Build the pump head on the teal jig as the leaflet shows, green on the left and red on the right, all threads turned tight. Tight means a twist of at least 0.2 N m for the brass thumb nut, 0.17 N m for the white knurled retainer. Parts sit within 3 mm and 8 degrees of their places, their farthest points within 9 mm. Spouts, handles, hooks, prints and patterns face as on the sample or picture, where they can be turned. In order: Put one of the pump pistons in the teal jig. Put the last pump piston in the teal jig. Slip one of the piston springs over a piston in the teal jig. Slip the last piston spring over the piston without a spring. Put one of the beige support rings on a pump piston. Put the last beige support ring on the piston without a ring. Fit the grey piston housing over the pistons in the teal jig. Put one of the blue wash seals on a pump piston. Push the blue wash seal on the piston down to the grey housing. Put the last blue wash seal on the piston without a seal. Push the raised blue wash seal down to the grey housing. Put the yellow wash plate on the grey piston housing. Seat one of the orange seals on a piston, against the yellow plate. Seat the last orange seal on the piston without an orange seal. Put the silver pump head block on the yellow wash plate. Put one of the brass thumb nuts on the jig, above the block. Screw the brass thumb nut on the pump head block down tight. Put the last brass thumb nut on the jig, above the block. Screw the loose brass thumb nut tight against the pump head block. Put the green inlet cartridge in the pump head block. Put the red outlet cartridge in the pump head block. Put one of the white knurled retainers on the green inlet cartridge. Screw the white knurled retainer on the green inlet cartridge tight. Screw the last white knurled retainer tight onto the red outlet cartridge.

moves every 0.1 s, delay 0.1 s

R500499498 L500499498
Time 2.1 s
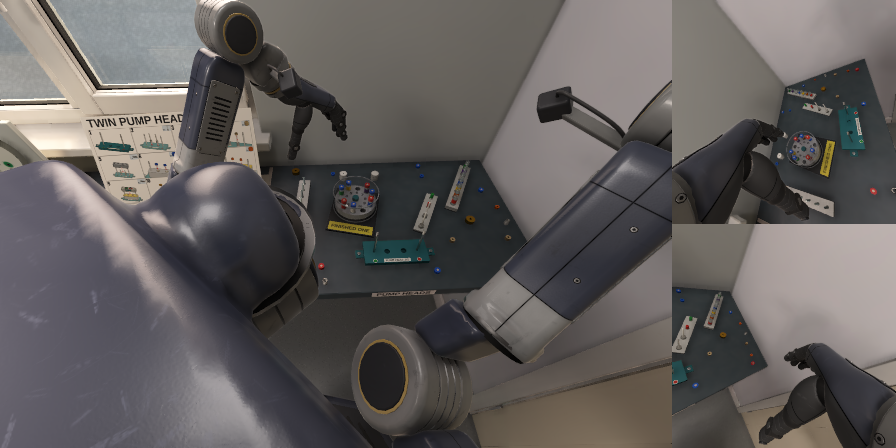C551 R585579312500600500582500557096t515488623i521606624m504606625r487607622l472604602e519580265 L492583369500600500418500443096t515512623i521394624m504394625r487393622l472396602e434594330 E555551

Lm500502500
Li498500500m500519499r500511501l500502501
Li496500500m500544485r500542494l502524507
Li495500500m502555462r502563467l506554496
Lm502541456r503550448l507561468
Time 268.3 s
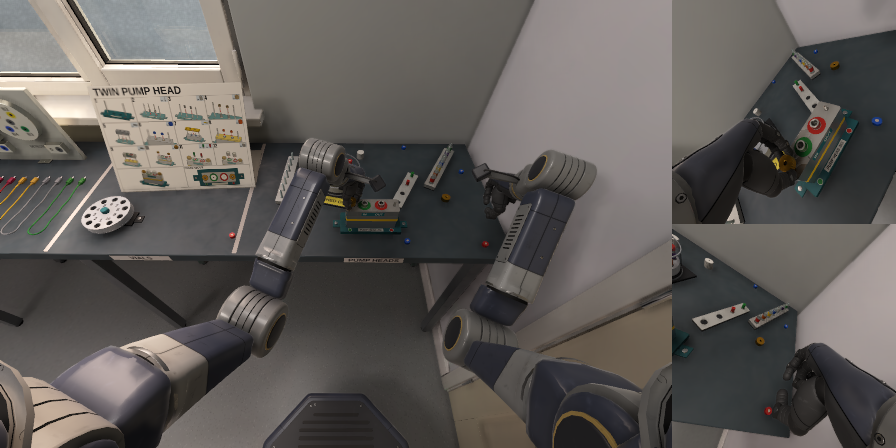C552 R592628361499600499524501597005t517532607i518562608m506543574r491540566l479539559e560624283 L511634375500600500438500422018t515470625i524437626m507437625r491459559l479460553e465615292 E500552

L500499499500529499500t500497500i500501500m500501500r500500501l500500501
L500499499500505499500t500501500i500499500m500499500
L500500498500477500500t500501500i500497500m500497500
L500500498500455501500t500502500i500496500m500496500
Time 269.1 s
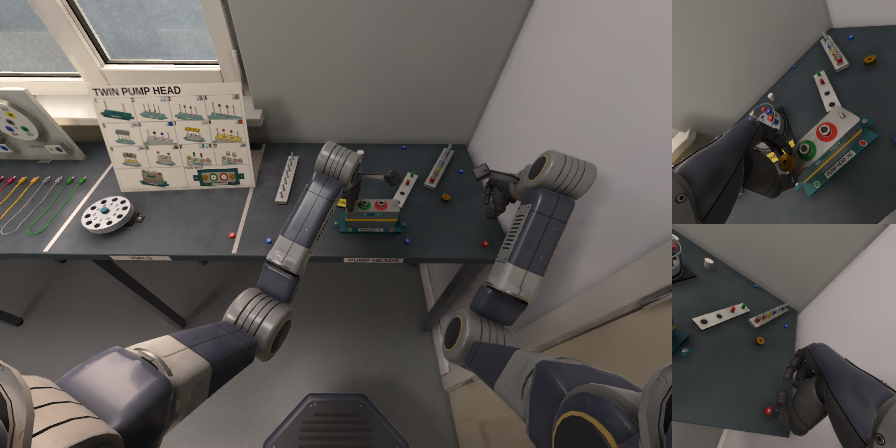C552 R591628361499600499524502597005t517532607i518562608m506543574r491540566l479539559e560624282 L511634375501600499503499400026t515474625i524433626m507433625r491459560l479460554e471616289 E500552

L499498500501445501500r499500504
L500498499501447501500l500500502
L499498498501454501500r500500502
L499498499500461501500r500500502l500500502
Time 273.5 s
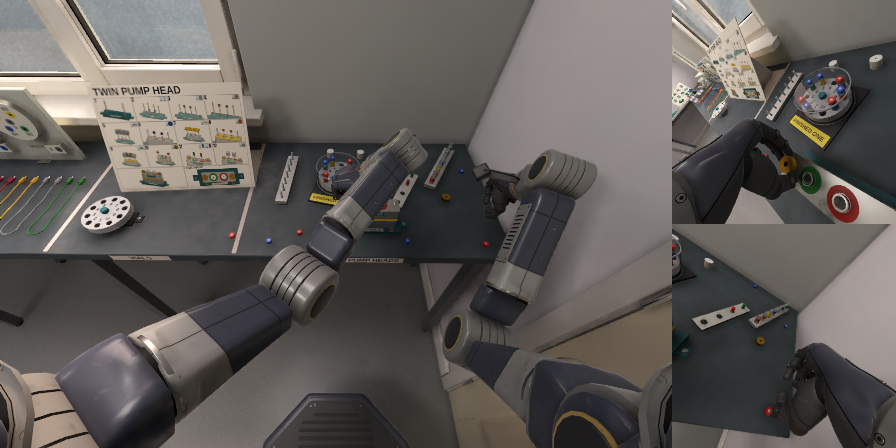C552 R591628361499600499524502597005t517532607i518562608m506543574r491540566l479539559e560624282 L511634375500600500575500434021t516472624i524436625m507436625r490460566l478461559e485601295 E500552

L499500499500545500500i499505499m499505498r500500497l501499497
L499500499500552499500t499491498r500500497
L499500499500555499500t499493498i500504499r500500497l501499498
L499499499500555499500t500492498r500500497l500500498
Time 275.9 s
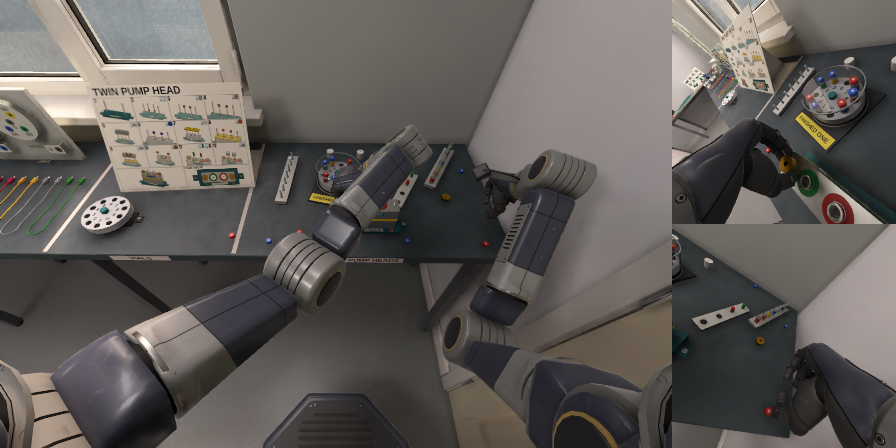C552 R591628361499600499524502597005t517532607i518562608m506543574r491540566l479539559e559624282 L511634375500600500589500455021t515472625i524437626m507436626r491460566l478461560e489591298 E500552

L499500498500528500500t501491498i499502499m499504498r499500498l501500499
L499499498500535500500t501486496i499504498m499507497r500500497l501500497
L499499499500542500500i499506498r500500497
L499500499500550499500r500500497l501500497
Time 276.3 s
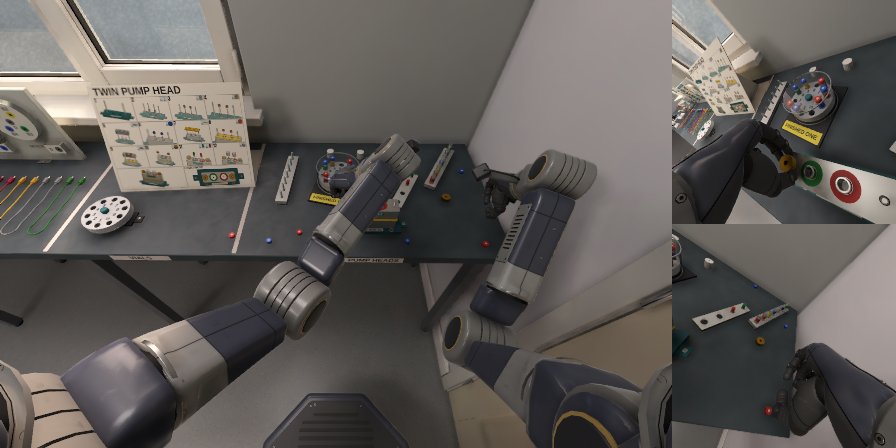C552 R591628361499600499524502597005t517532607i518562608m506543574r491540566l479539559e560624282 L511634375500600500556500417018t516470624i524437625m506437625r490460564l479461557e481608292 E500552

L499499499500554499500t499490498i499505499m500505499r500500497
L499499499500555499500t499491498r500500497l500500498
L499499499500555500500t499490498r500500497l500500498
L499500499500555500500t499489497i499506498m500506498l500500498
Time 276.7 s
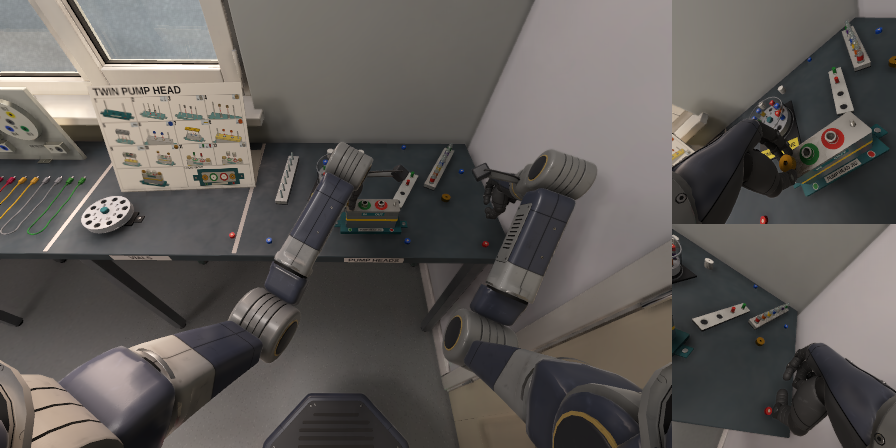C552 R592628361499600499524502597005t517532607i518562608m506543574r491540566l479539559e560624282 L511634375500600500478500402019t516470625i524437625m506437626r490460560l479461555e469617289 E500552

L499500499500555499500t499488496r500499497l500499498
L499499499500552499500t499490497i499505498m500505498
L499499499500534499500t500496499i500501499m500501499r499500500l501500500
L500499499500511499500t500501500i500499500m500499500r500501502l500501501
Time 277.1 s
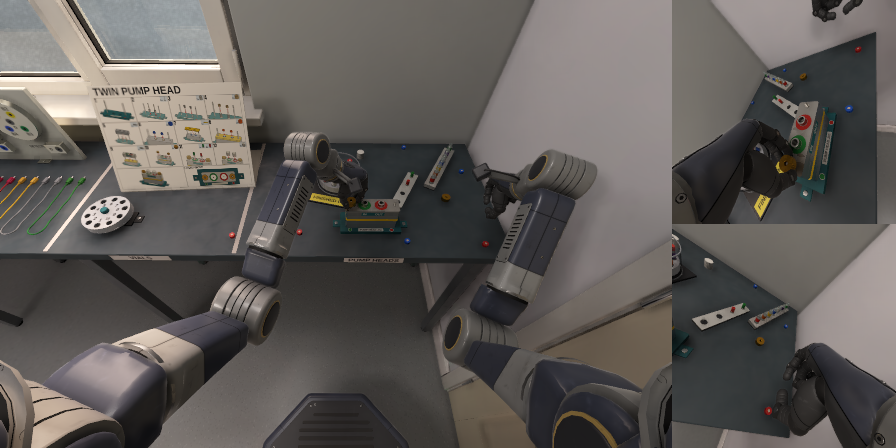C552 R592628361499600499524501597005t517532607i518562608m506543574r491540566l479539559e560624282 L511634375500600500423500436018t516471624i524437625m506437625r491459558l479460553e464614294 E500552

L500499499499482500500t500502500i500498500m500497500
L500500498499458501500t499503500i500496500m500496500
L500500498500447501500
L499499499501445501500t500501500
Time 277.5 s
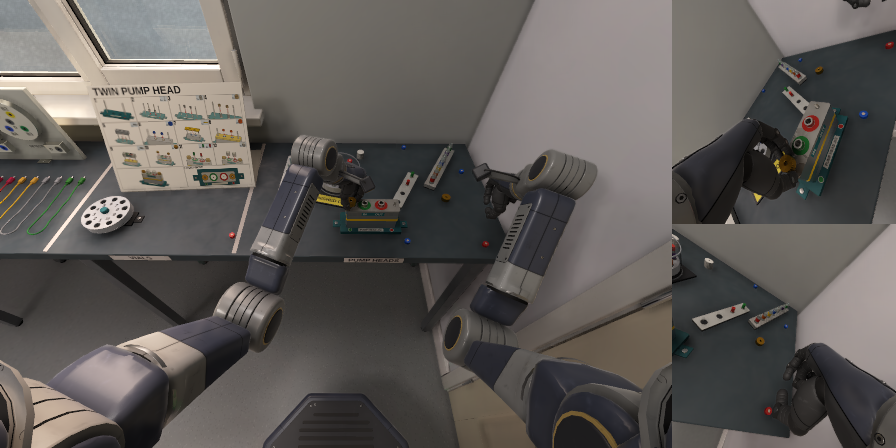C552 R592628361499600499524501597005t517532607i518562608m506543574r491540566l479539559e560624282 L511634375500600500459500409026t516474625i524433625m506433625r491461560l478461554e466617290 E500552

L499499499500445501500r500500502l501500502
L500499500500445501500t499499500i500501500r500499504l500500503
L499499499500444501500l500500503
L499499499501445502500r499499503l500500503
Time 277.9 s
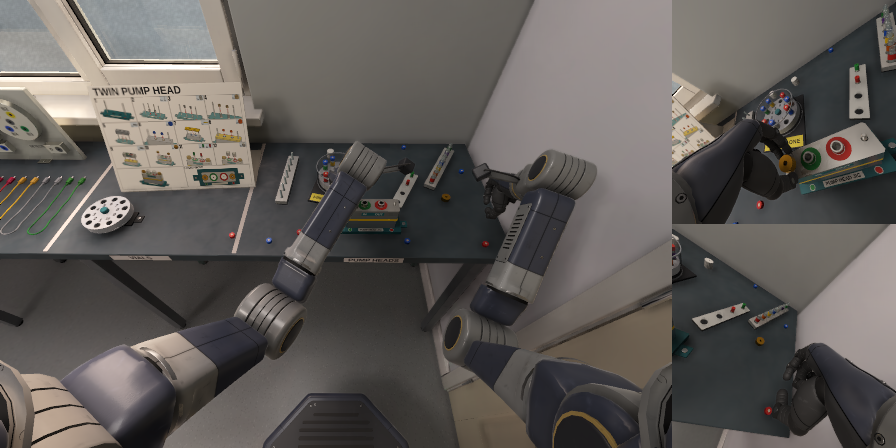C552 R591628361499600499524502597005t517532607i518562608m506543574r491540566l479539559e560624282 L511634375501600499529499404026t516474625i524433625m506433625r491460562l479461556e474614289 E500552

L499498499501452502500r499500502
L499498498500461501500r500500502l500500502
L498499498500466500500
L498499498500476501500r500500501
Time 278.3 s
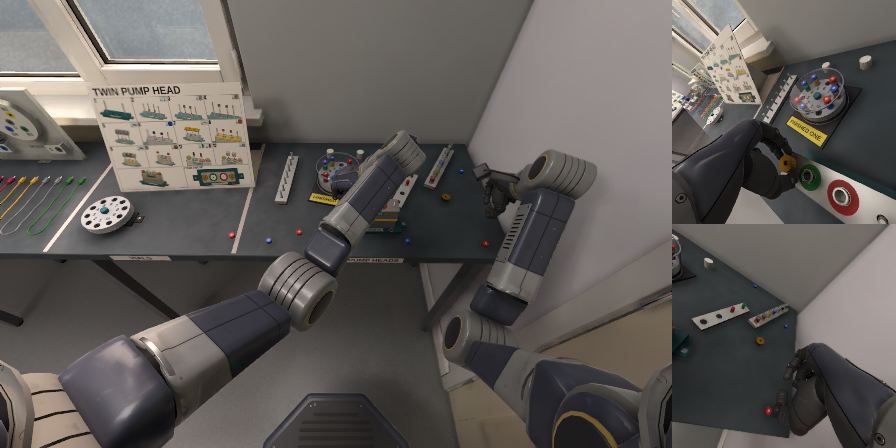C552 R591628361499600499524501597005t517532607i518562608m506543574r491540566l479539559e560624282 L511634375500600500586500448025t515474625i524434625m506433625r490460565l478461559e488595297 E500552

hold
L499499498500498500500
hold
Lt500497500m500502500
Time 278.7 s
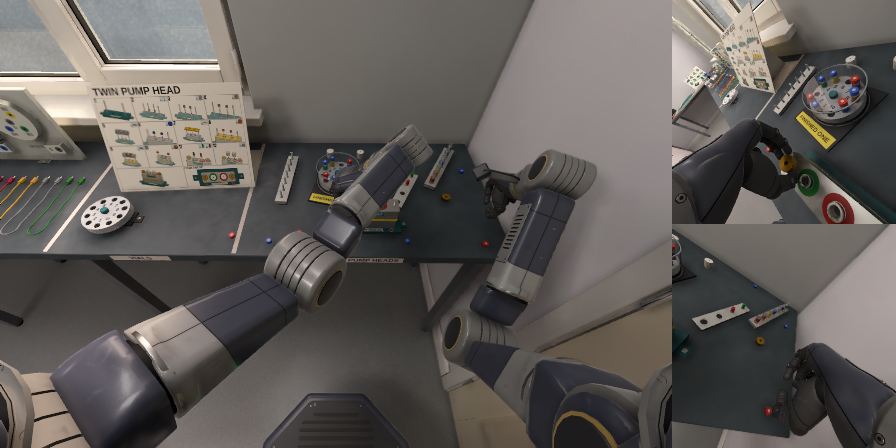C552 R591628361499600499524501597005t517532607i518562608m506543574r491540566l479539559e560624282 L511634375500600500590500457025t515473625i524434625m506433625r490460566l478461559e490590299 E500552

Lt500494500i500503501m500505500
L499499499500501500500t500494500
L499499500500511500500t500499500i500505500m500505500
L498500499500524499500t500497499i500502499m500501499
L498500499500532499500t501492498i499503499m500503499
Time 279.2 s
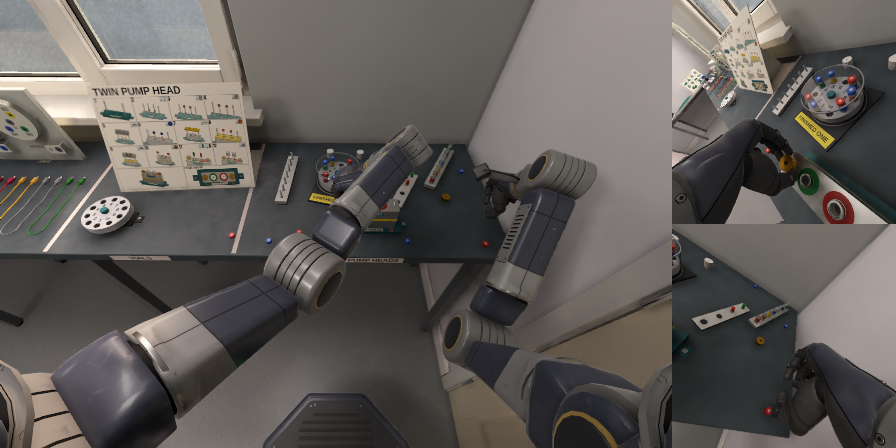C552 R591628361499600499524502597005t517532607i518562608m506543574r491540566l479539559e559624282 L511634375500600500584500446020t515472625i524436626m506437626r490460566l478461559e487598296 E500552

L499500499500539499500t501487496i499504498m500504498r500500497l501499498
L499500499500547500500t500485496i499506498m500505498
L499499499500552500500r500500497l501499497
L499499499500554499500r500500497
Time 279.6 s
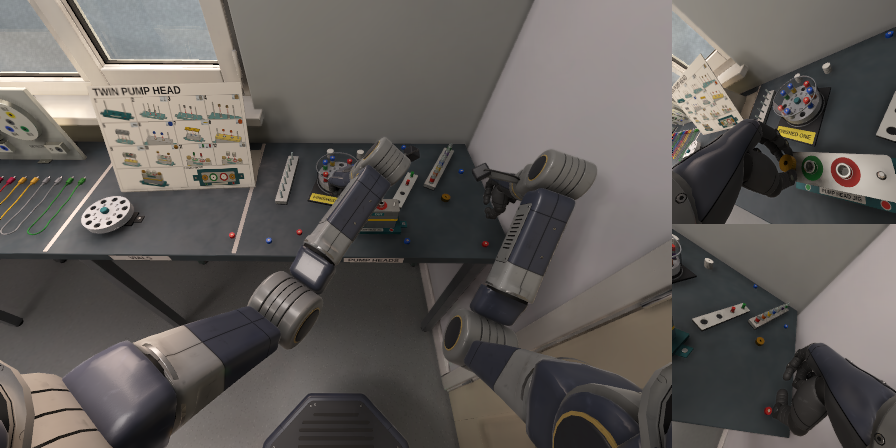C552 R591628361499600499524502597005t517532607i518562608m506543574r491540566l479539559e560624283 L511634375500600500536500407018t515470625i524436625m506437625r490460563l479460557e476613290 E500552

L499499499500555499500l500500498
L499499499500555499500m500506498r500500497l500500498
L500499499500555499500
L500499499500555499500r500499497l500499498
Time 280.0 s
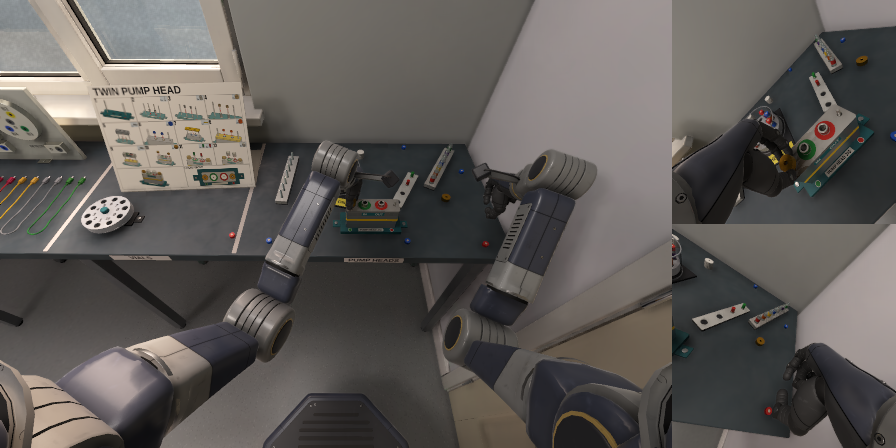C552 R592628361499600499524502597005t517532607i518562608m506543574r491540566l479539559e560624283 L511634375500600499457499410018t515470625i524436625m506437625r490460560l479460555e466616291 E500552

L500499499500543499500t500493498i500503499m500503499r500500499l500500499
L500499499500521499500t500499500i500499500m500499500r500500501l500500501
L500499499500493499500t500501500i500498500m500498500
L500499499500466500500t500502500i500497500m500497500
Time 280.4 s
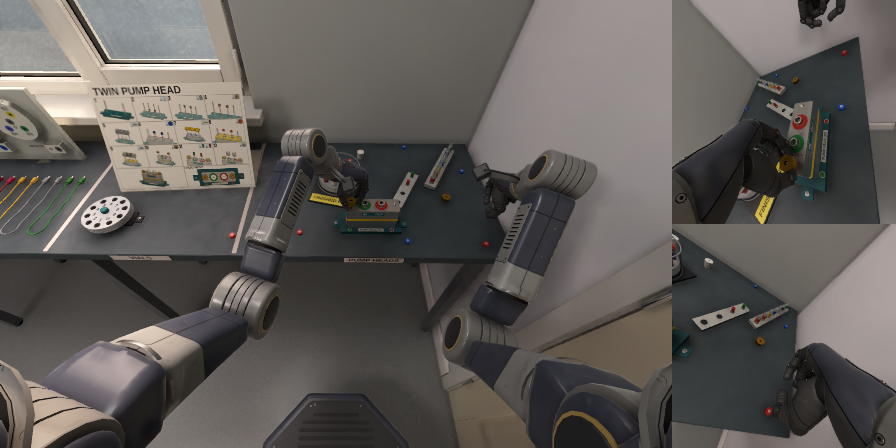C552 R592628361499600499524502597005t517532607i518562608m506543574r491540566l479539559e560624282 L511634375500600500421500439020t515471625i524436625m506436625r490460559l478460554e464613294 E500552

L500500498500450501500
L500500498501445501500i500499500
L500499499501445501500t500501500r500500501
L500499500501445501500r500500502l500500502
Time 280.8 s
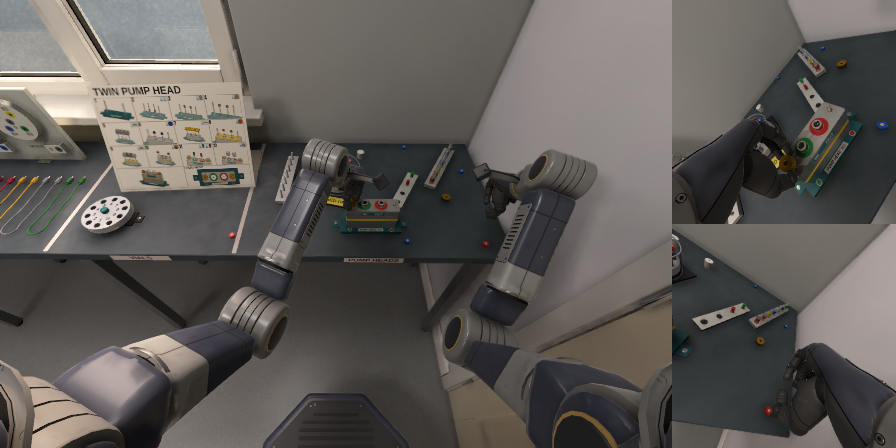C552 R592628361499600499524501597005t517532607i518562608m506543574r491540566l479539559e560624283 L511634375500600499480500402024t515473625i524433625m506434625r490460560l478460555e470616288 E500552

L499499500501444501500
L499498499501444501500r500500502
L499498499501449501500r500500502l500500502
L499498498500458501500t500500499r500500502
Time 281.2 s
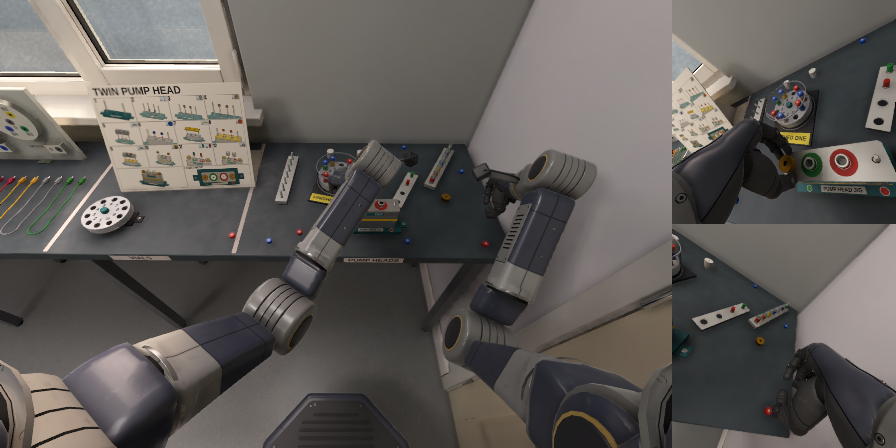C552 R591628361499600499524502597005t517532607i518562608m506543574r491540566l479539559e560624282 L511634375501600500550499413025t515474625i524433625m506434625r490460562l478460557e480609291 E500552

L498498498500464501500r500500502
L498498499500471501500t500494500i500504500m501505500r500500502l501501502
L499499498500485501500t500496500r500500502
L499499498500501500500t500501500i500504500m500505500
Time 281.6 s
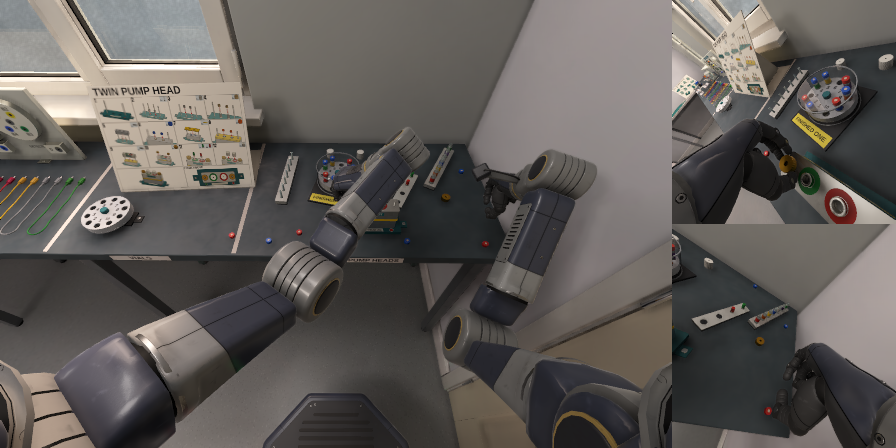C552 R591628361499600499524501597005t517532607i518562608m506543574r491540566l479539559e560624282 L511634375500600500589500455022t515472625i524435625m506436626r490460565l478460559e490591298 E500552

L499500499500518499500t500498499i499500500m500502499
L499500499500530499500t500493498i499502499m500503498r500500499l500500499
L499500498500536500500t501488498i499503499m500504498r500500497l500500497
L499500499500544500500t501486497i499505499m500506498
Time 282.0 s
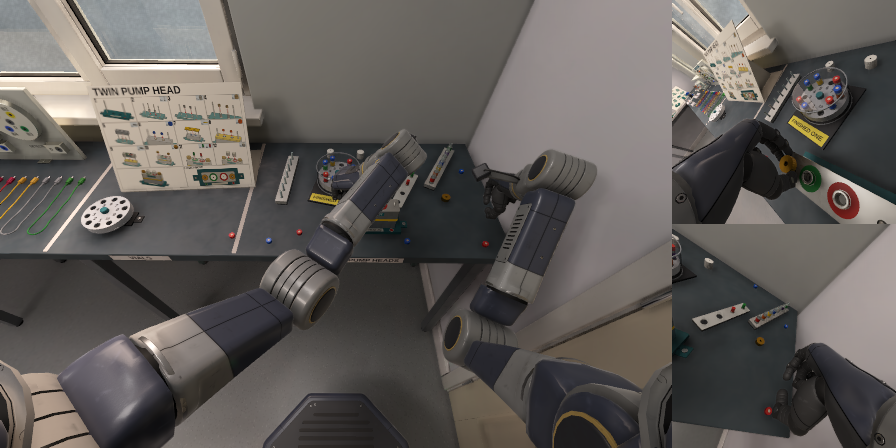C552 R591628361499600499524502597005t517532607i518562608m506543574r491540566l479539559e560624282 L511634375500600500572500431020t515471624i524436625m506437625r490460565l479461559e484604293 E500552

L499499499500551499500t500488497i499506499r500500497l501500497
L499499499500554499500r500500497l501499498
L499500499500555499500r500500497l501499498
L500500499500555500500t499489497r500500497l500500498
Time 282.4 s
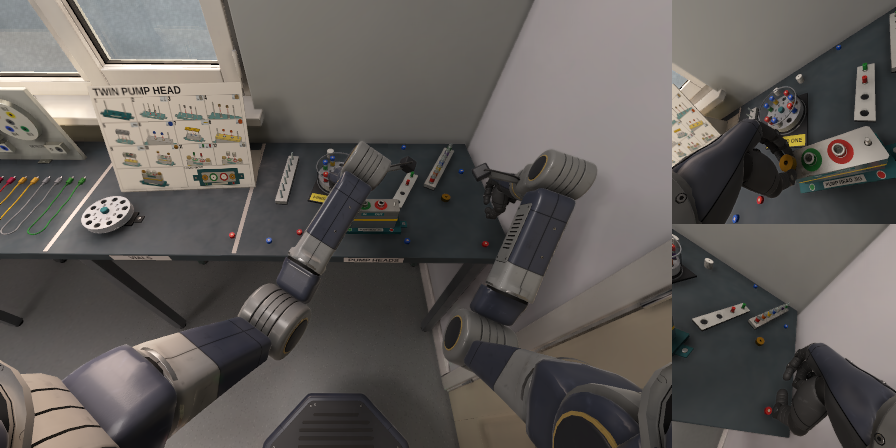C552 R592628361499600499524502597005t517532607i518562608m506543574r491540566l479539559e560624283 L511634375500600500505500400018t516470624i523436626m506437625r490460561l479460556e472616288 E500552

L500500499500555500500
L500499499500555499500r500499497l500500498
L499499499500550498500t500492498i500503499m500504499r500500498
L500499499500530499500t500497500i500501500m500501500r500500501l501500500
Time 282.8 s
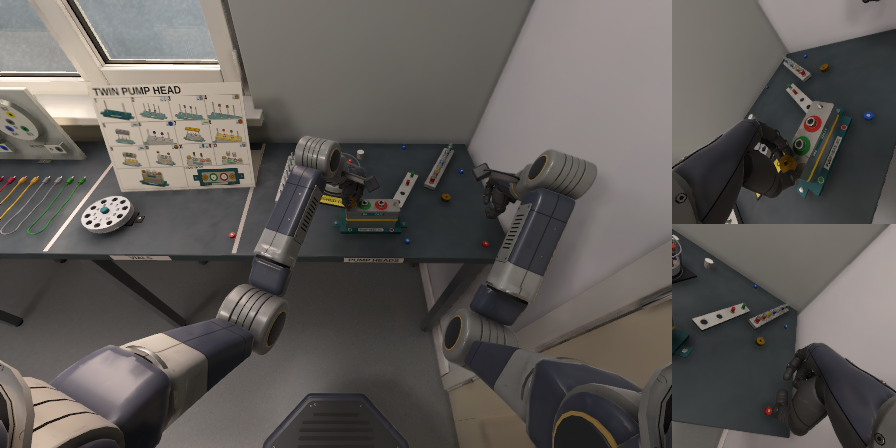C552 R592628361499600499524501597005t517532607i518562608m506543574r491540566l479539559e560624283 L511634375500600500431500428019t515470624i523437625m506437625r491459558l479460553e464614294 E500552

L500499499500504500500t500501500i500499500m500499500l500500501
L500500498500476500500t499502500i500498500m500497500
L500500498500455500500i500497500m500497500l500500501
L500499498500447501500
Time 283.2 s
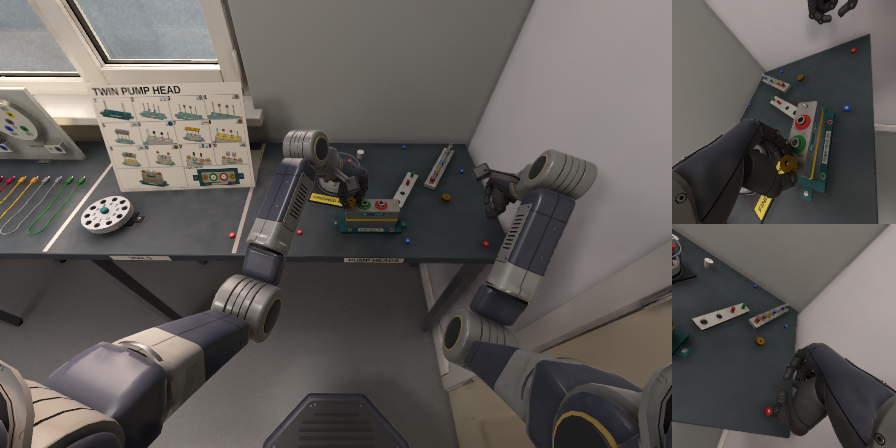C552 R592628361499600499524502597005t517532607i518562608m506543574r491540566l479539559e560624282 L511634375500600499437500422023t515473625i524435626m507435626r491460560l479460554e466616291 E500552

L499499499501445501500
L499500499501445501500m500499500r500500502l500500502
L499499500501445501500
L500498500501445501500r500500502l500501502
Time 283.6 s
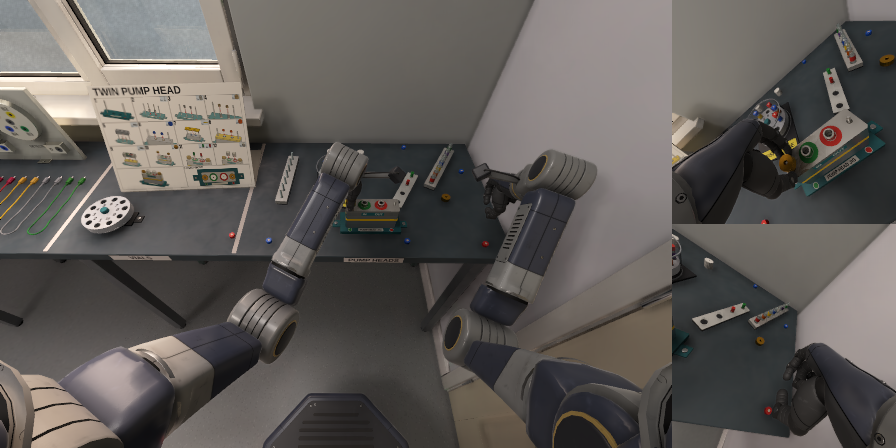C552 R591628361499600499524502597005t517532607i518562608m506543574r491540566l479539559e560624283 L511634375501600500513499401025t515473625i524433626m507433626r491460561l479460555e475614289 E500552

L499498499500446501500r500500502l501501502
L499498498500454501500l500500502
L499498499500462501500r500500502l500500502
L498499499500467501500r499500502
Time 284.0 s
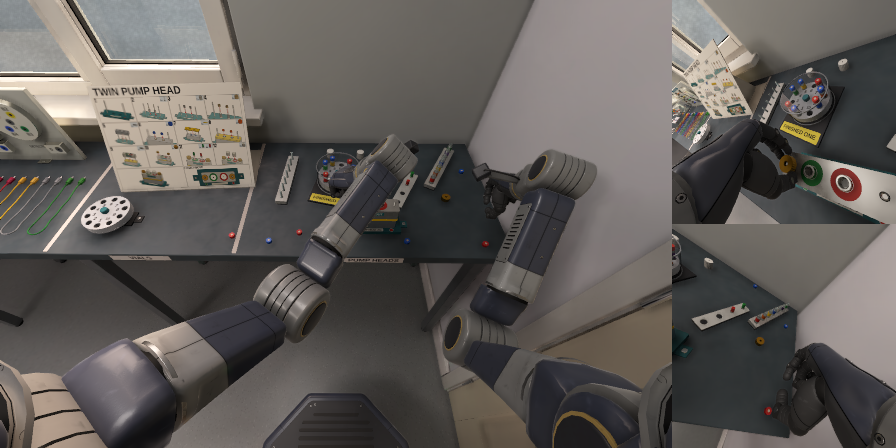C552 R591628361499600499524501597005t517532607i518562608m506543574r491540566l479539559e560624282 L511634375501600500571499430025t515473625i524433626m507433626r491460563l479461558e484603294 E500552

L498498498500479501500
L499498498501492500500
Lr500500501
L499500498500500500500
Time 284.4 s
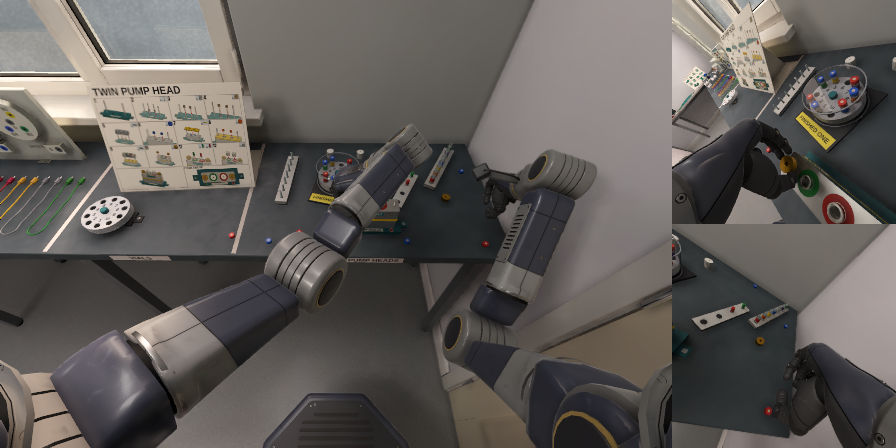C552 R591628361499600499524502597005t517532607i518562608m506543574r491540566l479539559e560624282 L511634375500600501590500457025t515473625i524433626m507433626r490460565l478461559e490591298 E500552

hold
Ll501500501
Lt500496500i500504500m500504500
Lt500494500i500506500m500506500
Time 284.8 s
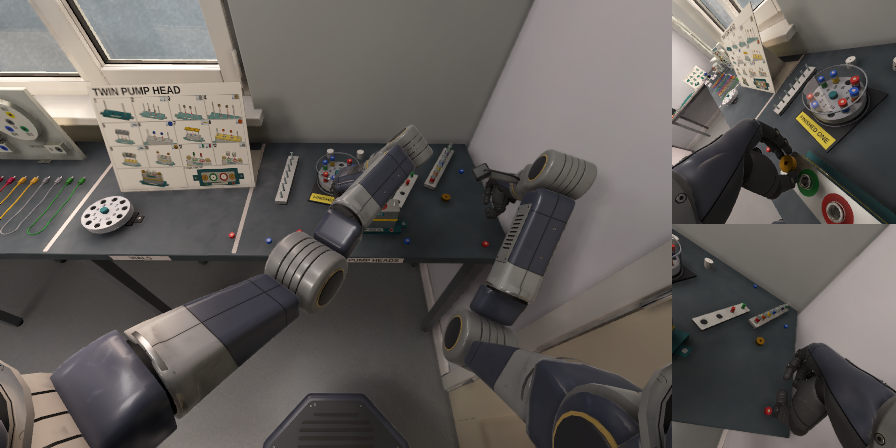C552 R591628361499600499524502597005t517532607i518562608m506543574r491540566l479539559e560624282 L511634375500600500590500457024t515473625i524434626m507434626r490460566l479461560e490590298 E500552

L498499499500502500500t500494500i500506500m500506500
L498499499500514500500t500497499i500502499m500502499
L499500499500526499500t500493498i499503499m500503498r500500499l500500499
L499500498500533499500t501488496i499504498m500505497r500500497l500500497
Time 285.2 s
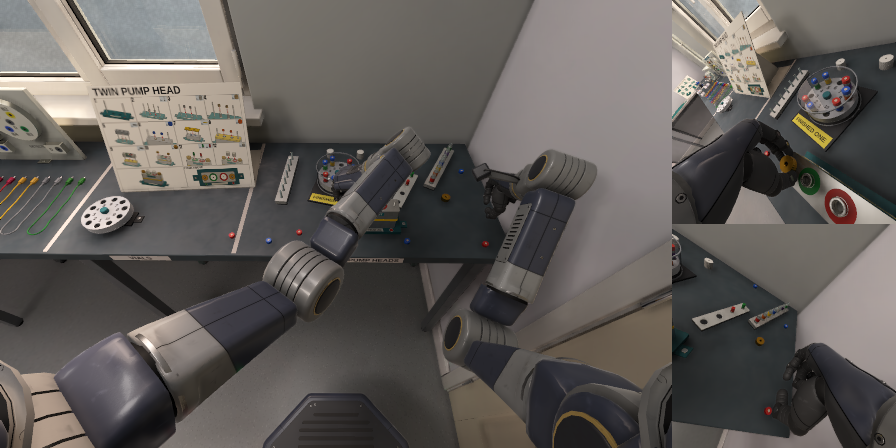C552 R591628361499600499524502597005t517532607i518562608m506543574r491540566l479539559e559624282 L511634375500600500583500444020t515472625i524437626m507436626r490460566l479461560e488594297 E500552

L499499499500540500500t501486496i499506498m499506497
L499500499500549500500t500487496r500500497l501500497
L499499499500554499500r500500497l501499498
L499499499500555499500m500505498l501499498
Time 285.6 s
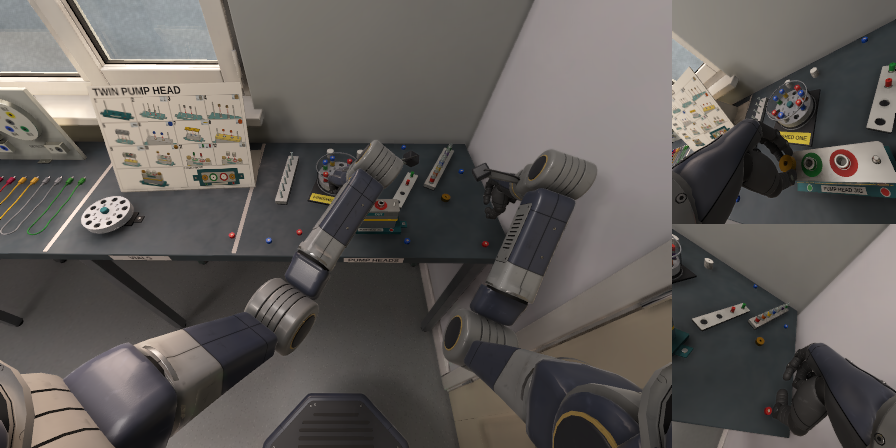C552 R591628361499600499524502597005t517532607i518562608m506543574r491540566l479539559e560624283 L511634375500600500522500403018t516470624i524437625m506437625r490460562l479460556e476614289 E500552

L499499499500554499500t500488497r500500497l500500498
L499499499500554500500
L499499499500555500500r500499497l500500498
L499499499500555499500t500489497r500500498
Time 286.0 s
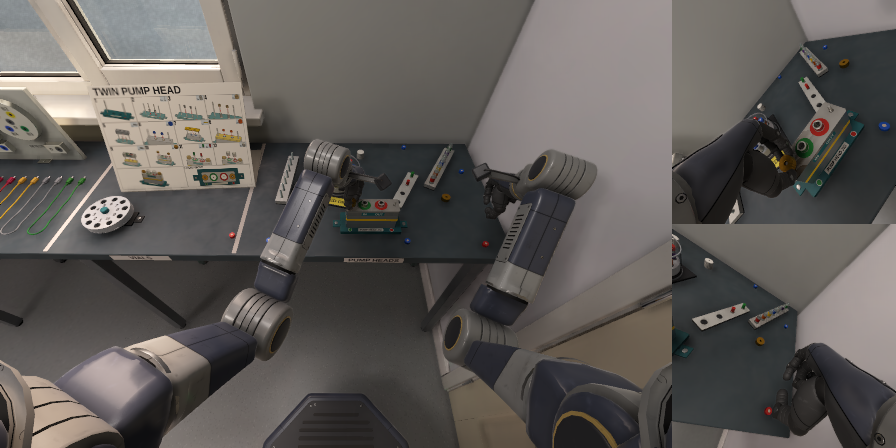C552 R592628361499600499524502597005t517532607i518562608m506543574r491540566l479539559e560624283 L511634375499600500453499412018t515470624i524437625m506437625r490460559l479460554e468617289 E500552

L499499499500539498500t500495499i500502500m500502500r500500499
Lt500501500i500499500m500499500r500500502l500500501
L500499499500487500500t500502500i500498500m500498500r500500502
L500500499499462501500t499502500i500497500m500497500r500500501
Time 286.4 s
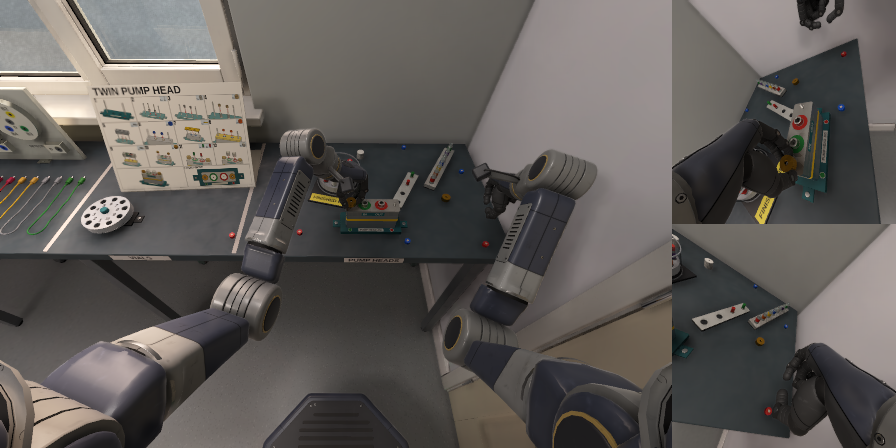C552 R592628361499600499524502597005t517532607i518562608m506543574r491540566l479539559e560624282 L511634375501600500425500433022t516472625i524436626m506436625r490460559l478460554e465614293 E500552

L500500498499449501500i500498500m500498500
L500499499500445501500
L500499499501444501500r500500502l500500501
L499499499501444501500l500500502
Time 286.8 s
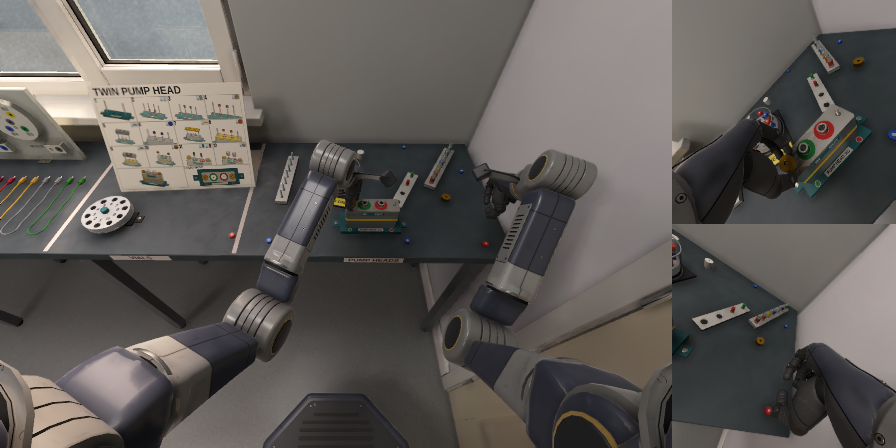C552 R592628361499600499524502597005t517532607i518562608m506543574r491540566l479539559e560624283 L511634375501600499495500400024t515473625i524434626m506434625r490460560l478460554e471616288 E500552

L499499499500445501500
L499499500500445501500r500500502l500500502
L499498499501450502500r500500502
L499498498501459502500r500500502l500500502
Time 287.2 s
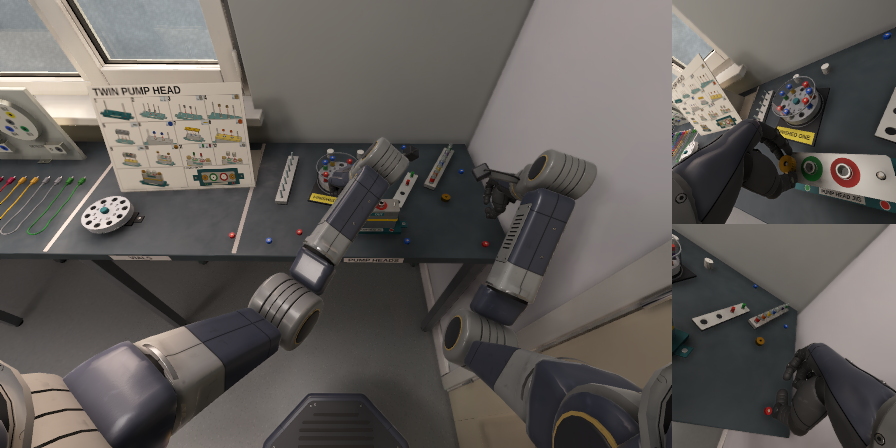C552 R591628361499600499524502597005t517532607i518562608m506543574r491540566l479539559e560624282 L511634375501600500567500426024t515473625i524434626m506434625r490460563l478460557e484604293 E500552

L498499499500465501500r500500502
L498499499500474500500t500494500i499506500m501505500r500500503l501501503
L499498498500488500500t500498500l501501502
L499499498500505500500i500506500m500505500
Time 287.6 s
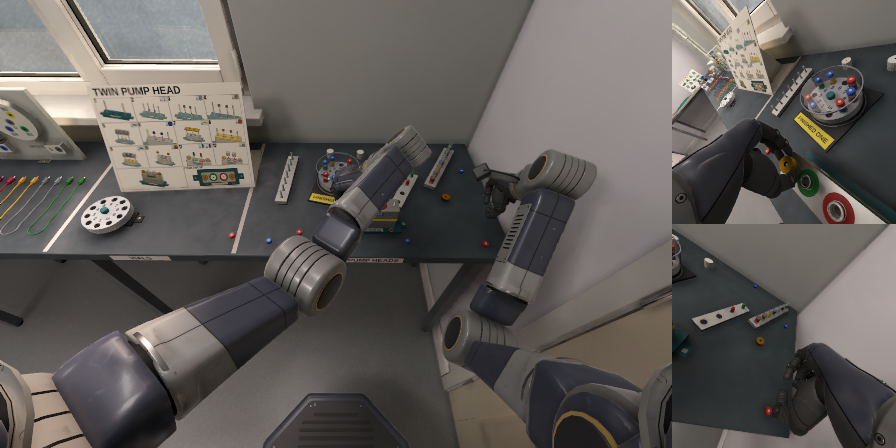C552 R591628361499600499524501597005t517532607i518562608m506543574r491540566l479539559e559624282 L511634375500600500590500455021t515472625i524436626m506436626r490460565l479461559e489592298 E500552

L499499498500521500500t500495499i500502499m500502499
L499500498500531499500t500489497i499503498m499503498r500499498l500500499
L499500498500537499500t500485496i499505498m500504498r500500497l500500497
L499500499500545500500t499489497i499505498m500504498l501500497
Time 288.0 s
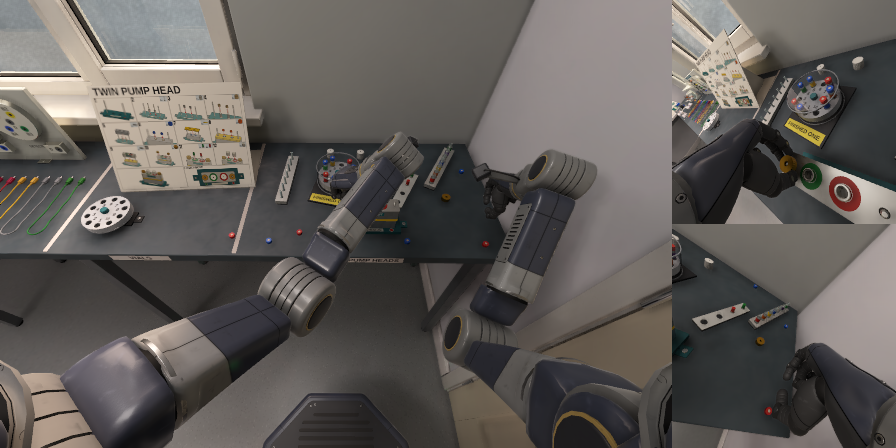C552 R591628361499600499524502597005t517532607i518562608m506543574r491540566l479539559e560624282 L511634375501600500564500423019t516471625i524437625m506436625r490460564l479461558e483605292 E500552

L499500499500552500500i499506498m500505498r500500497
L499499499500555499500t499489497r500500497l501499497
L499499499500555499500t500487497i499507499m500506498
L499499499500555500500r500500497l500500498
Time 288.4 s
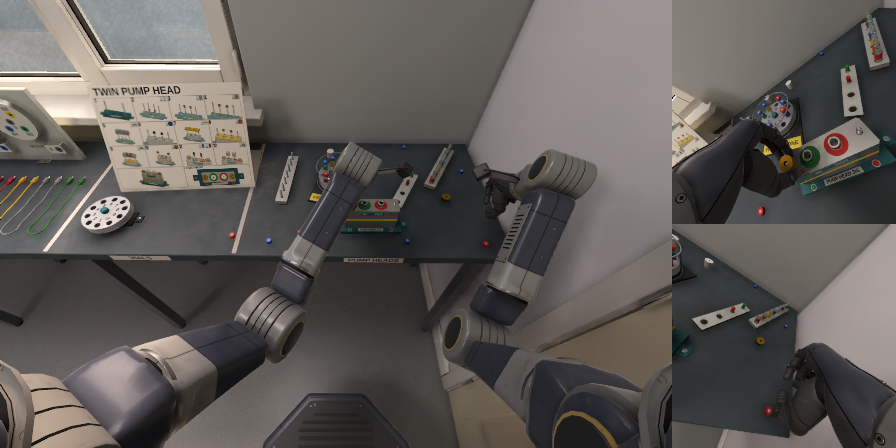C552 R591628361499600499524502597005t517532607i518562608m506543574r491540566l479539559e560624282 L511634375500600500490500400019t516471625i524437625m506436625r491460561l479460555e472616288 E500552

L499499499500555499500l500500498
L499499499499555499500i499506498r499500497l500500498
L499499499500546499500t500492498i499504499m500504499r500500499
L499499500500525499500t500499500i500501500m500501500r500500501l500500501
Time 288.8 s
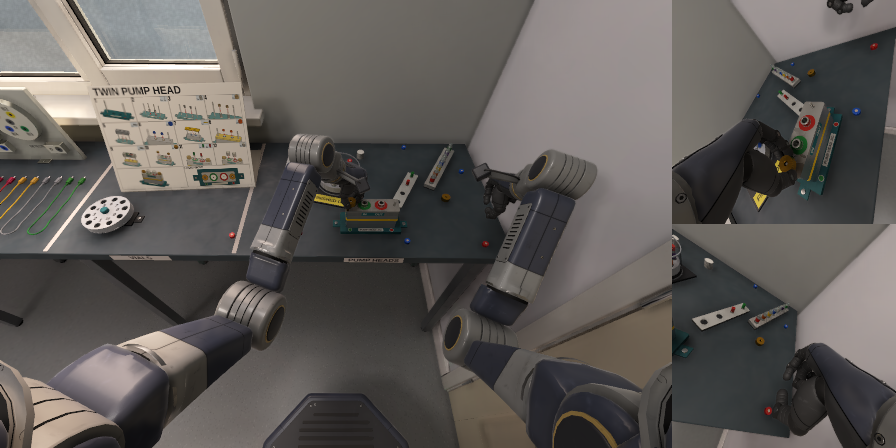C552 R592628361499600499524501597005t517532607i518562608m506543574r491540566l479539559e560624282 L511634375500600500428500430019t516471625i524438626m506436625r490460558l479460553e466615292 E500552

L499499499500499499500t500501500i500498500m500498500
L499500499500471500500t499502500i500497500m500497500
L499500499499453501500t499503500i500496500m500496500
L500499499500446501500
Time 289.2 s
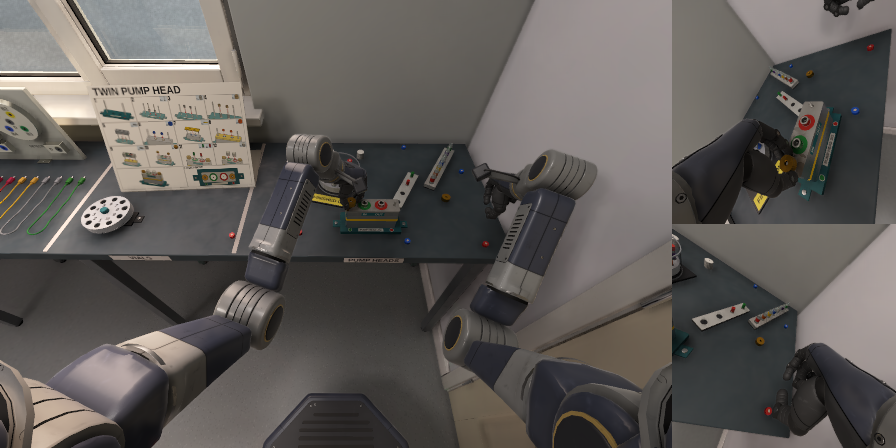C552 R592628361499600499524501597005t517532607i518562608m506543574r491540566l479539559e560624282 L511634375500600499448499415025t516473625i524434626m506433625r491460560l479460554e467616290 E500552

L500499499501445501500t500501500m500500499r500500502l500500502
L500500499501444501500t500499499m500501499r500499503l500500503
L499499500500444501500i499500499m500501500r500499503l500500503
L499498500500444501500r499499503l500500503
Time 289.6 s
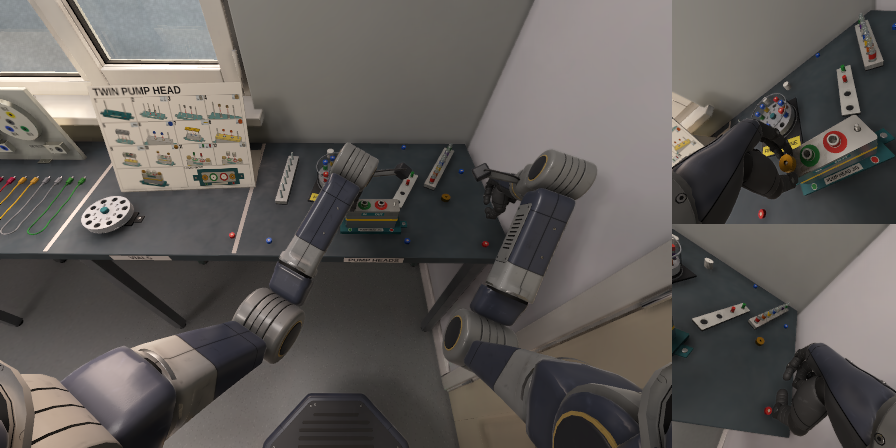C552 R591628361499600499524502597005t517532607i518562608m506543574r491540566l479539559e560624283 L511634375501600499527499404026t516474624i524433626m506433625r491459562l478460557e476613289 E500552

L499498499501448501500r499500502
L499498498501456501500t499500500r500500502
L499498499500463501500l501500501
L499498499500469501500r500500501
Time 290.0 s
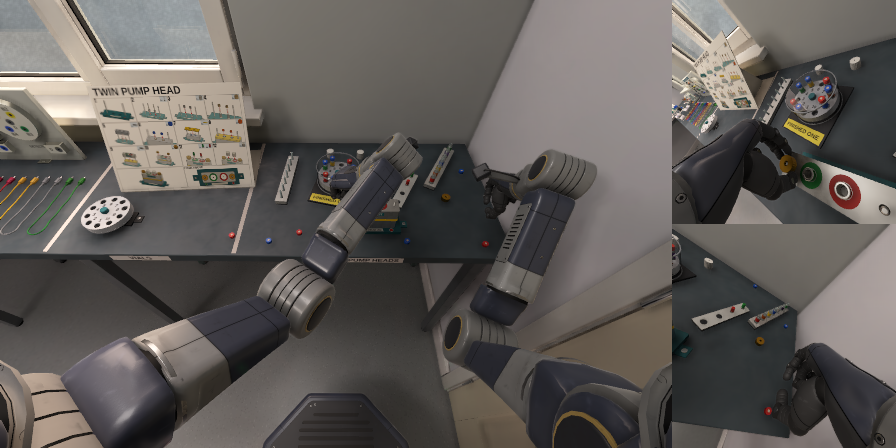C552 R591628361499600499524501597005t517532607i518562608m506543574r491540566l479539559e560624282 L511634375500600500582500442026t515474624i523433625m506433625r490459565l478460559e487597296 E500552

L499499498501482500500
L498499497500494500500
L498499498500499500500
Lr500500501
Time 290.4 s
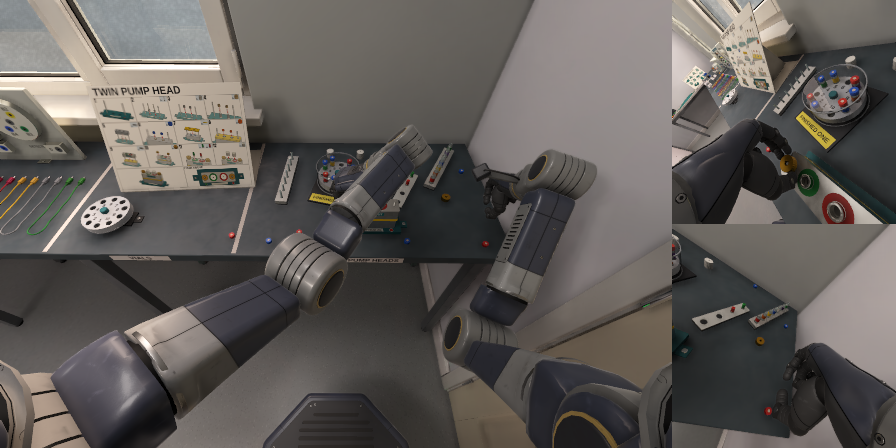C552 R591628361499600499524502597005t517532607i518562608m506543574r491540566l479539559e560624282 L511634375500600500590500457026t515474624i523433625m506433625r490459565l479460559e490591298 E500552

L499500499
Lt500495500i500504500m500505500
hold
L499499499500504500500t500498500i500504500m500505500
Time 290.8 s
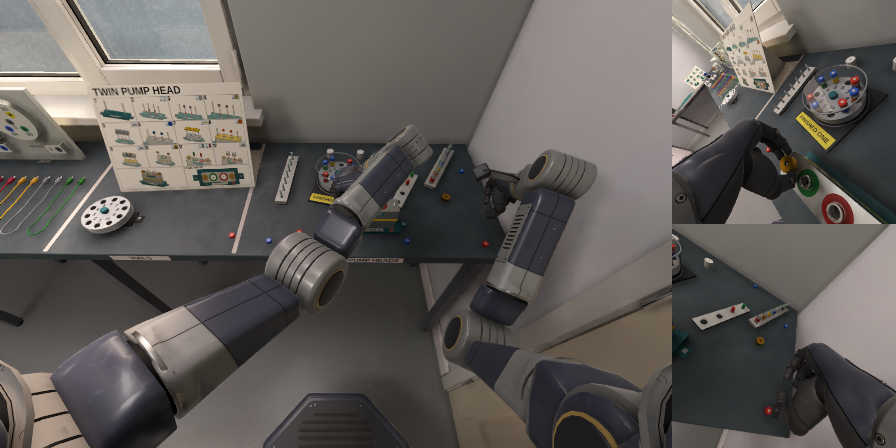C552 R591628361499600499524502597005t517532607i518562608m506543574r491540566l479539559e560624282 L511634375500600500590500457021t515472625i523435625m507436626r490459566l479460559e490590298 E500552

L498499499500516500500i501500500m500501500
L499500498500528499500t501494498i500501499m500503498r500500499
L499500498500534499500t501489497i499503499m500504498r500500497l500500498
L499500499500542500500t500488497i499505499m500506498
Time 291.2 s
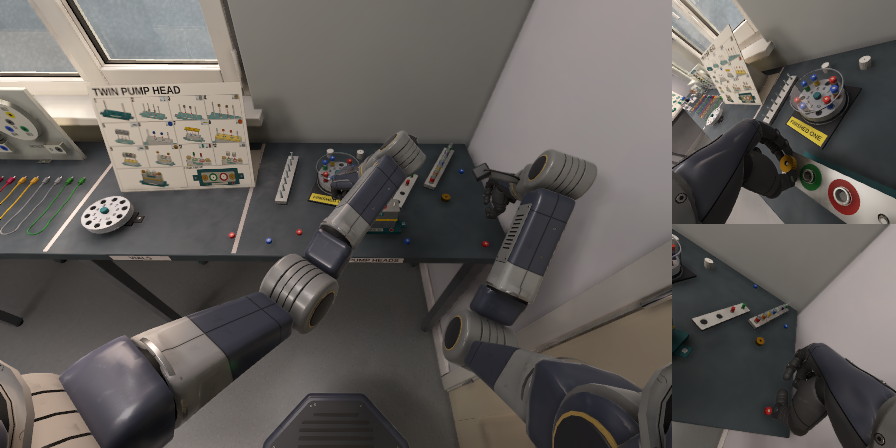C552 R591628361499600499524502597005t517532607i518562608m506543574r491540566l479539559e560624282 L511634375500600500569500428019t516471624i524436625m506437625r490459565l479460559e484604293 E500552

L499499499500550500500r500500497l500500497
L499499499500554499500r500500497
L499500499500555499500r500500497l501499498
L500500499500555500500r500500497l501499498
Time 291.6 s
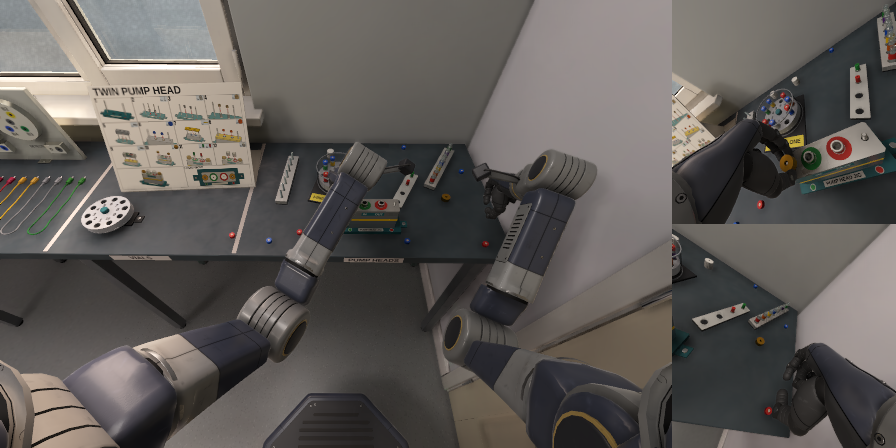C552 R592628361499600499524502597005t517532607i518562608m506543574r491540566l479539559e560624283 L511634375501600500498500400019t516470624i524436625m507437625r490460561l479460556e473616288 E500552

L500499499500555500500
L500499499499555499500r500499497l500500498
L500499499500553499500
L500499499501535499500t499489497r500499497l500500498
